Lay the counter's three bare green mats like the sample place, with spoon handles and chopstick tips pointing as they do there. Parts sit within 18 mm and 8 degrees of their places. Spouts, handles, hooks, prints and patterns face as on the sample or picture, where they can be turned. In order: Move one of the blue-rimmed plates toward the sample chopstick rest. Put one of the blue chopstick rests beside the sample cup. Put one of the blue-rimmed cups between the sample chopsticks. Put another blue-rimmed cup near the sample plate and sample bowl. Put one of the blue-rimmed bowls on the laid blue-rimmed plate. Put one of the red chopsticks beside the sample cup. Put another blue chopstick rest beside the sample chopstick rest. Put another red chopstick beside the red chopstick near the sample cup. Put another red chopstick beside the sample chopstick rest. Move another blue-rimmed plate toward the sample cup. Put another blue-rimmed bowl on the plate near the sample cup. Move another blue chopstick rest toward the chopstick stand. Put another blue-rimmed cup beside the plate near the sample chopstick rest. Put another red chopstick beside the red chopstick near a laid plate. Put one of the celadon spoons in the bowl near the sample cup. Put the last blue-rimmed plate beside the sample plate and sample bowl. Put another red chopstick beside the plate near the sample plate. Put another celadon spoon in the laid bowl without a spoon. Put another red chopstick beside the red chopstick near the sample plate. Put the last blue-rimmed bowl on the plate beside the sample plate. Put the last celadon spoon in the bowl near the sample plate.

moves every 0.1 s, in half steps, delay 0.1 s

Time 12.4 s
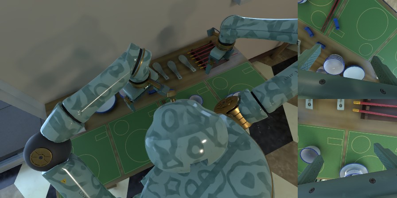C563 R566657369501600500572500570110e617582321 L483630314500600500429500430110e434585262

hold
R501500498 L501500498
R501500498499498502500
R503502497499492504500
R506502496498486506500 L500498500
R506506494499482508500e527532497
R503508492498478512500e535544498
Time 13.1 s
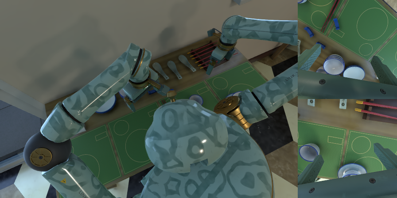C563 R567658369498600498567503574110e618583321 L483630314500600500429500430110e434585262

R501512492497470514500e536552500
R498514493498464516500e533558501
R493516491500458519500e532566505
R486518491500452519500e532574511
R478520490501446520500e527582520
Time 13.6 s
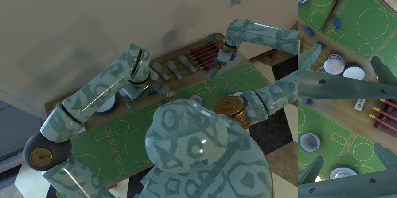C563 R566662367484598494539512591110e628598321 L483630314500600500429500430110e434585262

R467520492503442522500e517584529
R454520492504438525500e507584539
R443518492504434525500e496584552
R433516491505432523500e481576565
R424510492505434521500e467562573
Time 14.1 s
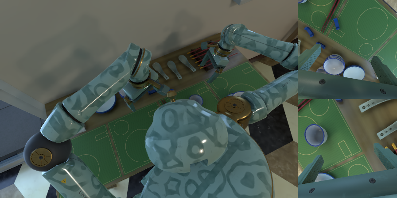C563 R555667365470594482482513598110e631619330 L483630314500600500429500430110e434585262

R419504490506434519500e455550579
R419496490510432514500e448532581
R425490490513434511500e440512578
R431484490515436505500
R441480492516440502500e435484564
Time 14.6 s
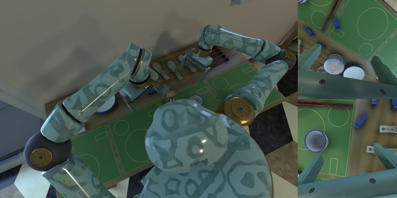C563 R535667362472591470428501570110e618630349 L483631314500600500429500430110e434585262

R452476498520446499500e439468551 Le501496498
R464476500520452497500e445458540 Le501498498
R473474503520456492500e450454533
R478474507518462492500e457452521 Le502500501
R485474507518468492500e466452513
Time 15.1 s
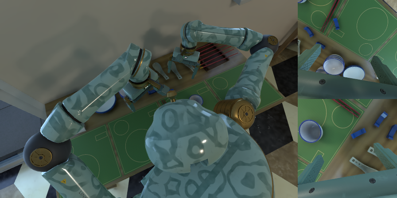C563 R524662362489597477405496530110e602622362 L483631314500600500429500430110e434585262

R492478506515476493500e472458507
R495482507513482494500e480468503
R496484505510486495500e485474501
R499490504506490496500e489482500
R499494502503496497500
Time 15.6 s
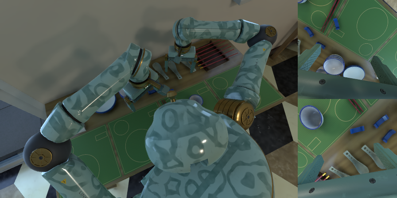C563 R522657364498599487401499510110e595612364 L483631314500600500429500430110e434585262

hold
hold
R501500498
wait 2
R501498498
hold
R501498498
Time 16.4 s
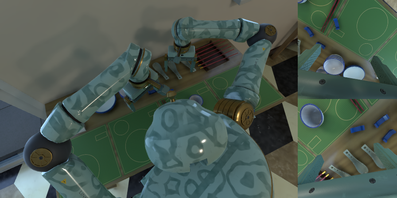C563 R522656364499599488400500510110e594611364 L483630314500600500429500430110e434585262

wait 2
R497508497497500501464 L497502501498496499460
R492520493 L492504504497490497460
R483540488496500501500e487520512 L487508508492480493460
R474556484494500500500 L481512512489472490460
R468572482489500500500 L478514515487468489460
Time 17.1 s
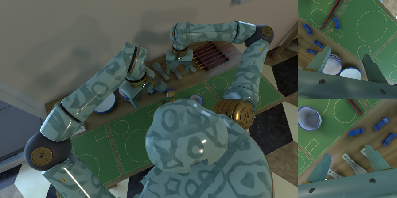C563 R519662362499599485400500510074e593613365 L481632316504600496436499423056e433586262

R467580480489500502500 L475516517487466489479
R469576480490500503500 L475516517487466489500
R474566482493500502500 L475516517487466489500
R481548487493500502500 L475516517487466489500
R488530492 L475516517485464488500
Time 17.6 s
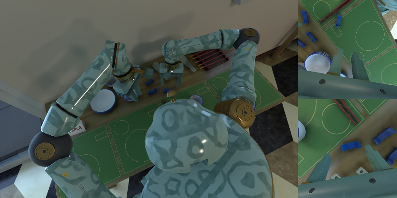C563 R512682357499597477400501509074e586619369 L474636320517598487462494408020e430593264

R495512496 L476516515485466488500
L476518515487466489500
L475518517487466489500
R500498500 L475518517487464489500
L475518517487464489500
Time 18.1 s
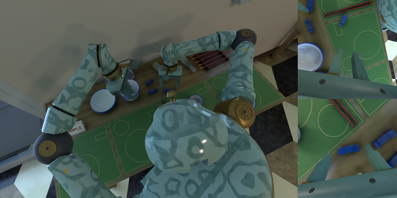C563 R511684357498597476400500509074e584620370 L467641324532593483491485402020e426600266

L475518517487466489500
L475518517487466489500
L475520517487466489500
L475518517488466487500
L475518517488466487500
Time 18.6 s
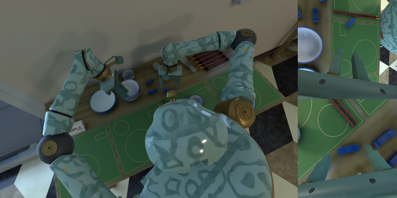C563 R511684357498597476400500509074e584620370 L460646329547587484520472406020e423607266

L475520517485464488500
L475520517485464488500
L475520517487466489500
L475520517487466489500
L475520517487466489500
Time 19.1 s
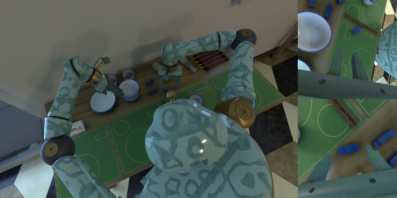C563 R511684357498597476400500509074e584620370 L454652333560579491544458421020e419615266

L475520517487466489500
L476520515487464489500
L475520517487464489500
L475522517487466489500
L477522517488466487500
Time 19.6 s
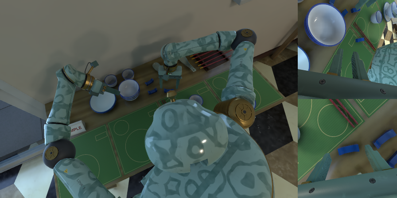C563 R511684357498597476400500509074e584620370 L447658337569572503561444444020e416623264

L475520517487466489500
L473522516487466489500
L475522517485464488500
L475522517485464488500
L475522517487466489500
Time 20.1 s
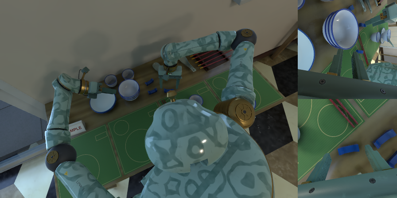C563 R511684357498597476400500509074e584620370 L440664342574565517567431472020e414630261

L475522517488466487500
L475524517487464489500
L476524515487464489500
L476522515487466489500
L475524517487466489500
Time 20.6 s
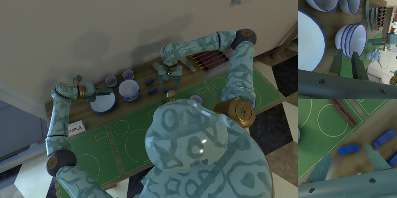C563 R511684357498597476400500509074e584620370 L433670346573560533563423502020e411636258

L474524518487464489500
L475524517488464487500
L476522515487468489500
L478524513489470490500
L483520511492478493500
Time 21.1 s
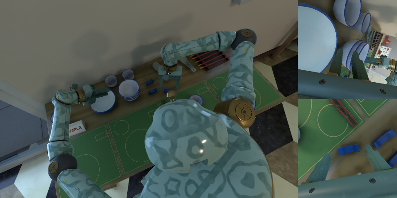C563 R511684357498597476400500509074e584620370 L426677350567558547550418529020e410642254

L492514506495486496500
L497504503
L500500500500498500500
hold
hold
hold
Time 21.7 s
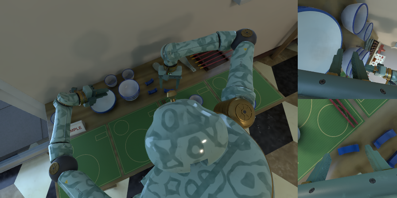C563 R511684357498597476400500509074e584620370 L425680352564557552545418536020e409644253

hold
hold
L501496498
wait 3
R499514497500502500500 L501510496
R499528496 L503522492498500499500
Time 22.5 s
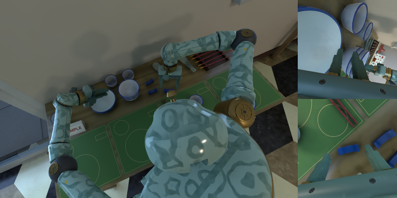C563 R511684357498597476400500509074e584620370 L425680351564557552545418535020e409644253

R499540496 L503534492
R499544497 L501536496
R501536498 L501530498
R500522500500500500500 L501518498
hold
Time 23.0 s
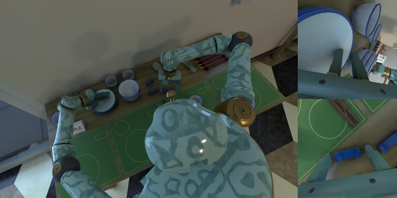C563 R511694356498597475400500510074e583624371 L425687350564557551544418536020e410648253

hold
R501500498
L503506499
R501498498500500500460
R500498500500500500460
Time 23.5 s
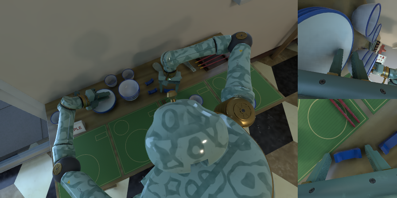C563 R511695356498597476400501510074e582625371 L425687350564557552545418536019e410648253

R500498500500500500460
R500500500500500500490
R500498500500500500490 L501506498
R500496500500500500490 L498506495
R502492501 L493506491
R507484498500498500500 L486502486
